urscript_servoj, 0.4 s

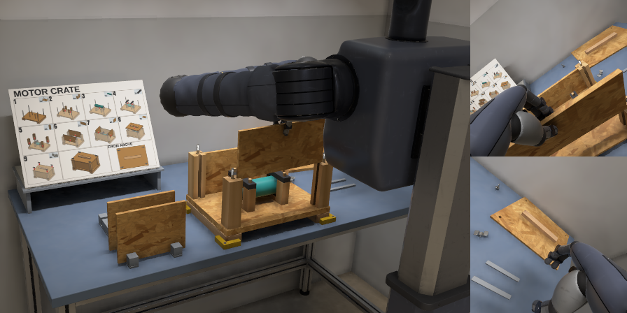R joints 36 58 -33 85 55 -59 15, 603 -439 200, 0 0 -100, 100 -1 0, 63, tips 15 8 124, 24 85 125, 6 85 125, -10 40 66, -21 39 59. L joints 76 22 -83 130 38 -103 96, 433 -1 311, 9 -8 -99, -100 3 -9, 4, tips 14 -38 125, 21 -57 126, 3 -56 126, -10 -40 66, -22 -39 60. Torso joints 776. Base. Camera -695 806 737, 81 -47 -35, -49 -87 4
servoj([0.6308, 1.0160, -0.5756, 1.4823, 0.9589, -1.0269, 0.2640]) # right
rq_move(89) # right
set_thumb([0.015, 0.008, 0.124]) # right
set_index([0.024, 0.085, 0.125]) # right
set_middle([0.006, 0.085, 0.125]) # right
set_ring([-0.010, 0.040, 0.066]) # right
set_little([-0.021, 0.039, 0.059]) # right
servoj([1.3313, 0.3917, -1.4417, 2.2615, 0.6649, -1.7967, 1.6842]) # left
rq_move(244) # left
set_thumb([0.014, -0.038, 0.125]) # left
set_index([0.021, -0.057, 0.126]) # left
set_middle([0.003, -0.056, 0.126]) # left
set_ring([-0.010, -0.040, 0.066]) # left
set_little([-0.022, -0.039, 0.060]) # left
set_torso([0.776])
set_base([0.000, 0.000, 0.0000])

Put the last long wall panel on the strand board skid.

rq_move(88) # right
set_index([0.024, 0.085, 0.126]) # right
set_ring([-0.010, 0.040, 0.065]) # right
servoj([1.3263, 0.3772, -1.4596, 2.2482, 0.6575, -1.8079, 1.6792]) # left
rq_move(255) # left
set_thumb([0.013, -0.052, 0.120]) # left
set_index([0.021, -0.050, 0.124]) # left
set_middle([0.004, -0.050, 0.123]) # left
set_base([0.000, 0.000, -0.0001])
